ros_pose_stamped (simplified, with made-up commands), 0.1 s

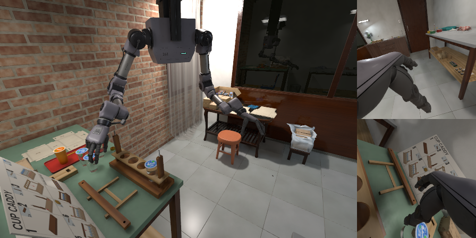R 415 -509 928, 1 -22 -97, 91 -41 10, 82, tips 15 -1 124, 25 95 125, 5 95 125, -11 40 66, -27 38 59. L 458 353 874, 44 -22 -87, -75 -62 -23, 96, tips 15 12 123, 26 -105 124, 5 -106 125, -16 -106 122, -40 -102 103. Base. Camera 1137 -369 1380, -86 31 -40, 35 94 -3
right_pose: {position: {x: 0.4148, y: -0.5088, z: 0.9281}, orientation: {x: 0.837, y: 0.536, z: -0.057, w: 0.097}}
right_gripper: {position: 0.0816}
right_thumb: {thumb_x: 0.0149, thumb_y: -0.0014, thumb_z: 0.1243}
right_index: {index_x: 0.0249, index_y: 0.0949, index_z: 0.1254}
right_middle: {middle_x: 0.0050, middle_y: 0.0954, middle_z: 0.1254}
right_ring: {ring_x: -0.0113, ring_y: 0.0402, ring_z: 0.0661}
right_little: {little_x: -0.0271, little_y: 0.0377, little_z: 0.0591}
left_pose: {position: {x: 0.4576, y: 0.3531, z: 0.8744}, orientation: {x: -0.863, y: 0.436, z: -0.256, w: 0.003}}
left_gripper: {position: 0.0960}
left_thumb: {thumb_x: 0.0150, thumb_y: 0.0120, thumb_z: 0.1231}
left_index: {index_x: 0.0259, index_y: -0.1054, index_z: 0.1244}
left_middle: {middle_x: 0.0050, middle_y: -0.1062, middle_z: 0.1253}
left_ring: {ring_x: -0.0161, ring_y: -0.1064, ring_z: 0.1217}
left_little: {little_x: -0.0397, little_y: -0.1020, little_z: 0.1032}
base: {forward: 0.0000, left: 0.0000, turn_left: 0.000}

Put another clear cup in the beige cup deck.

right_pose: {position: {x: 0.3735, y: -0.5441, z: 0.9267}, orientation: {x: 0.816, y: 0.552, z: -0.108, w: 0.134}}
right_gripper: {position: 0.0817}
right_thumb: {thumb_x: 0.0149, thumb_y: -0.0023, thumb_z: 0.1240}
right_index: {index_x: 0.0249, index_y: 0.0948, index_z: 0.1253}
right_middle: {middle_x: 0.0050, middle_y: 0.0957, middle_z: 0.1253}
right_ring: {ring_x: -0.0115, ring_y: 0.0401, ring_z: 0.0662}
right_little: {little_x: -0.0271, little_y: 0.0376, little_z: 0.0592}
left_pose: {position: {x: 0.4574, y: 0.3533, z: 0.8745}, orientation: {x: -0.863, y: 0.436, z: -0.256, w: 0.004}}
base: {forward: -0.0001, left: -0.0001, turn_left: 0.000}
